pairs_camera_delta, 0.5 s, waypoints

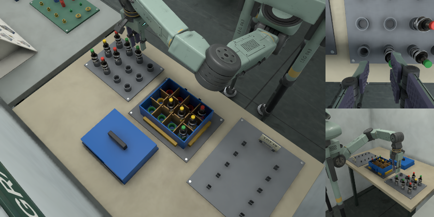R -89 -245 993, 3 48 88, -74 -58 34, 31. Base. Camera 890, -2 -47 -88

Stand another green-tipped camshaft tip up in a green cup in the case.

position x=-10 y=-12 z=+19 rotation rx=+0.3 ry=-0.4 rz=+0.2 | base forward=+0 left=+0 turn_left=+0.0
